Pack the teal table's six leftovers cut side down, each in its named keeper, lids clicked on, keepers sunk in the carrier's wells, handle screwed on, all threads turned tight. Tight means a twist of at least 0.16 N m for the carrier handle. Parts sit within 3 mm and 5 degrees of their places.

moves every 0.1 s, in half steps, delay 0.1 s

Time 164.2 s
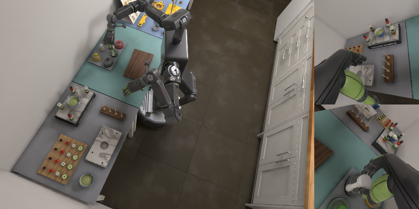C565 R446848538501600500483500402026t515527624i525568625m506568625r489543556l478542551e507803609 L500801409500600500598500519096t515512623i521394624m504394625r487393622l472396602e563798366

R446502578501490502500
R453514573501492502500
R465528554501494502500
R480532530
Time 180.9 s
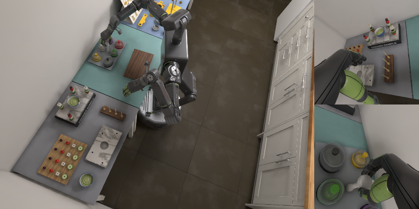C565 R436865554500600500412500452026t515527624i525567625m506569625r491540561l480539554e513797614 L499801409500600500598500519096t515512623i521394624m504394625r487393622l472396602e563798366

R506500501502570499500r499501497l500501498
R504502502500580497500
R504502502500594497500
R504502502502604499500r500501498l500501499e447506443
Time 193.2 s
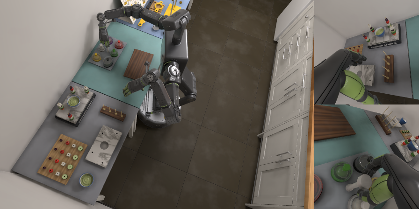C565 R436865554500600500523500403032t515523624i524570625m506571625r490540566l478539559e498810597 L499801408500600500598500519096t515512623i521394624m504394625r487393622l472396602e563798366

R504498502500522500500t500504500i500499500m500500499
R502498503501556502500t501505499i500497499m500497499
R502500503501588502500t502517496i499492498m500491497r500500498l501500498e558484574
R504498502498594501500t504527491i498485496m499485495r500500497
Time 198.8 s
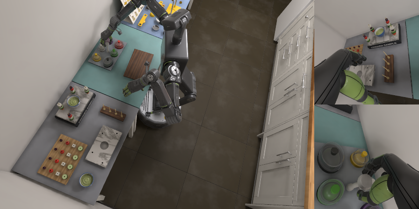C565 R436865554500600500423500436037t515520624i524572625m507573625r490541566l478539559e511793613 L500801408500600500598500519096t515512623i521394624m504394625r487393622l472396602e563797366

R500498503501442502500e495568496 Le497500500
R501498502500428500500e484568482
R501498502500414500500
R501498502500404500500
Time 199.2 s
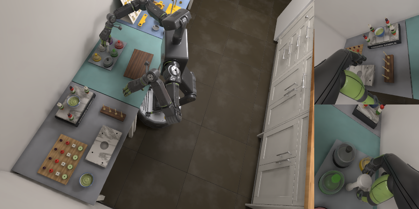C565 R436865554500600501462501408037t515520624i524573625m507573625r490541566l478539559e508807609 L500801409500600500598500519096t515512623i521394624m504394625r487393622l472396602e563798366

R501496502500396503500m499500500
R503498500498418501500
R503498500500460500500
hold
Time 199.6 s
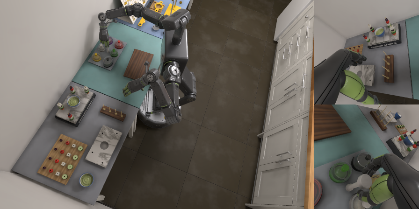C565 R436865554500600499523499403037t515520624i524573625m506573625r490541566l478539559e498810596 L499801408500600500598500519096t515512623i521394624m504394625r487393622l472396602e563797366

hold
hold
hold
R500498500500504500500t500505500i500495500m500495500
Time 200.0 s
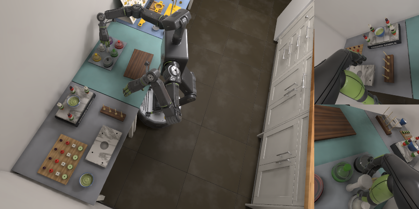C565 R436865554500600500525500403037t515520624i524573625m506573625r490541566l478539559e498810596 L500801409500600500598500519096t515512623i521394624m504394625r487393622l472396602e563798366

R500498500500506500500
R503498500500510500500t500505500i500495500m500495500
R504498502500522500500t500505500i499500500m500500499
R502498503501556502500t501511498i499495499m500494498r500500499l501500499
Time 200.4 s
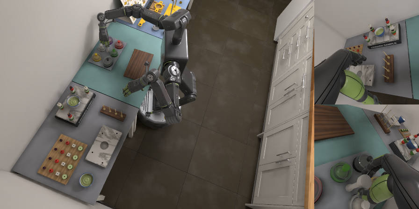C565 R436865553500600500518500402030t515524625i524569626m506570626r490541566l478539559e500810599 L500801408500600500598500519096t515512623i521394624m504394625r487393622l472396602e563797366

R502498503501588502500t503522493i498490497m500489496r500500497l501501498e555484573
R504498502498594501500t504530488i498483495m500484494l501500497
R504498502497586500500t504529489r500500497e545466549
R503498500500578500500i498482495m499483494r500500497l500500498
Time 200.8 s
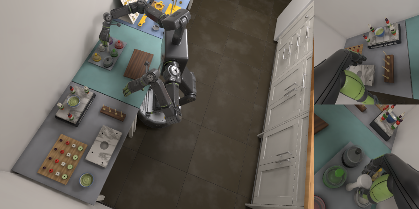C565 R436865554500600501460501408027t514527624i524569625m506569625r490541563l479539557e510805612 L500801409500600500598500519096t515512623i521394624m504394625r487393622l472396602e563797366

R503498500500572500500l501500498
R504498499500566500500t505529489i498483495r500500497l501501498
R504498499499562498500e500466500
R504500499499564498500r500501497l500500498
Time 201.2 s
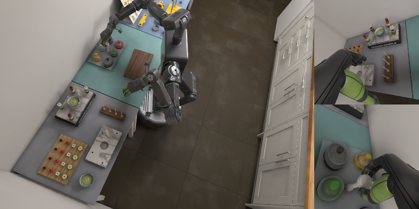C565 R436865554500600501420500440026t514527624i524569625m505569625r490540560l479540555e513798615 L500801409500600500598500519096t515512623i521394624m504394625r487393622l472396602e563797366

R504500499500566500500
R504500499502568499500t506529489r500501497l500500498
R503500500502578499500e475498477
R503502500502592499500
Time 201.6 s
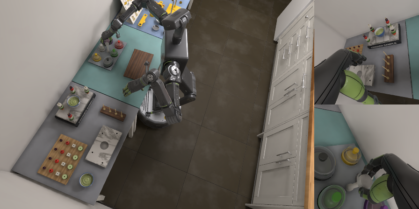C565 R436865554499600500401499486026t514527624i525569625m505569625r490541557l479540552e510797612 L500801409500600500598500519096t515512623i521394624m504394625r487393622l472396602e564797366

R503502500502604499500r499501499l500501499
R501502502503610498500e440510430
R502502503503612498500 Le500500500
R502502503502612499500e443512415
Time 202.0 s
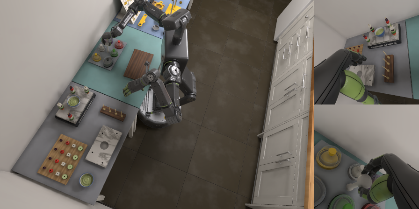C565 R436865553499600500418499558026t516527624i525569625m505568625r490542556l478541551e499799599 L500801408500600500598500519096t515512623i521394624m504394625r487393622l472396602e564797366

R502500503502612499500m500486495r500501499l500501500
R501500504502612499500
R502502503502612499500e465516414
R504502505500610497500e467488410
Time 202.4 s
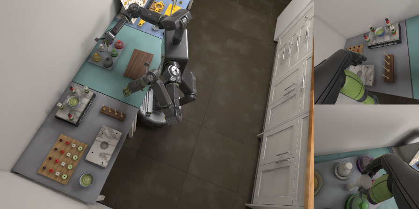C565 R436865553499600500487500599026t515526624i524568625m505567625r490543556l478542551e490802581 L500801408500600500598500519096t515512623i521394624m504394625r487393622l472396602e563797366

R502500503502590499500e478480424
R502500503502548499500
R504500505500514500500
R504500505
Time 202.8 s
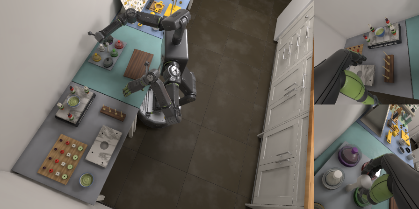C565 R436865553500600501538499593026t515526624i524568625m505567625r490543556l478542551e487800572 L499801408500600500598500519096t515512623i521394624m504394625r487393622l472396602e563797366

hold
R502498503500500500500
hold
hold
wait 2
